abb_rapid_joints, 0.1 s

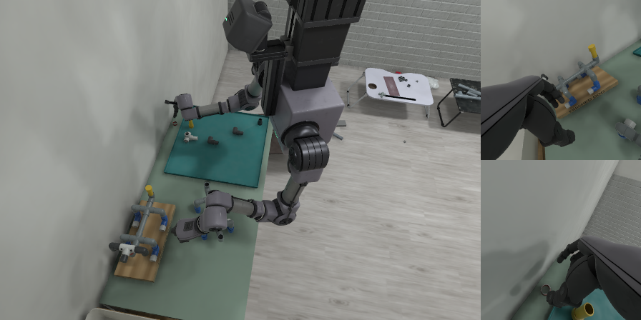R joints 0 23 81 -18 -74 115, 432 -552 115, 34 -7 -94, -22 -98 0, 38, tips 15 10 124, 24 83 126, 5 43 75, -11 40 67, -27 37 60. L joints 2 3 127 15 -92 -12, 449 241 266, 1 -3 -100, -95 32 -2, 55, tips 15 -11 125, 24 -81 125, 5 -82 125, -11 -40 66, -27 -38 59. Torso joints 586. Base. Camera 400 735 1428, -15 -55 -82, -97 23 3
T_ROB_R: MoveAbsJ [0.2,22.9,81.3,-18.3,-74.1,114.9], vmax, fine, tool0;
T_ROB_R: g_MoveTo 37.9;
T_ROB_R: Set_thumb [14.9,10.4,124.4];
T_ROB_R: Set_index [23.7,83.0,126.0];
T_ROB_R: Set_middle [5.0,43.5,74.6];
T_ROB_R: Set_ring [-11.3,40.1,66.5];
T_ROB_R: Set_little [-27.0,37.4,60.1];
T_ROB_L: MoveAbsJ [2.1,3.2,126.9,15.1,-92.1,-12.0], vmax, fine, tool0;
T_ROB_L: g_MoveTo 55.2;
T_ROB_L: Set_thumb [14.9,-11.4,124.8];
T_ROB_L: Set_index [23.6,-81.5,125.4];
T_ROB_L: Set_middle [5.0,-81.9,125.3];
T_ROB_L: Set_ring [-11.3,-40.3,66.0];
T_ROB_L: Set_little [-27.0,-37.5,59.1];
Set_torso [586.3];
Set_base [0.0,0.0,0.0];

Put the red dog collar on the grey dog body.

T_ROB_R: MoveAbsJ [0.7,22.2,78.2,-19.3,-71.5,115.8], vmax, fine, tool0;
T_ROB_R: g_MoveTo 38.0;
T_ROB_R: Set_thumb [15.0,10.3,124.4];
T_ROB_R: Set_index [23.7,83.6,126.0];
T_ROB_R: Set_middle [5.0,43.3,74.0];
T_ROB_R: Set_ring [-11.3,40.1,66.8];
T_ROB_R: Set_little [-27.0,37.4,60.4];
T_ROB_L: Set_thumb [15.4,-12.3,124.7];
T_ROB_L: Set_index [23.7,-81.5,125.4];
T_ROB_L: Set_middle [5.0,-81.5,125.7];
T_ROB_L: Set_ring [-11.4,-40.3,66.1];
T_ROB_L: Set_little [-26.6,-37.4,58.6];
Set_base [0.1,0.0,0.0];
